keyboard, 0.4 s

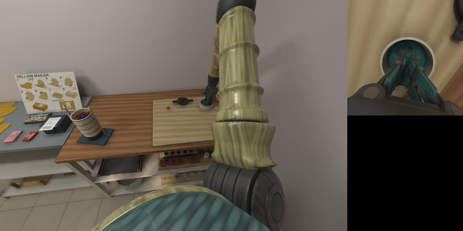R 277 635 817, -1 100 0, -21 0 98, 10. Base. Head -44 43. Camera 677, 0 69 73, 100 1 0

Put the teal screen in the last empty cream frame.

> a1 r2 s3 x10
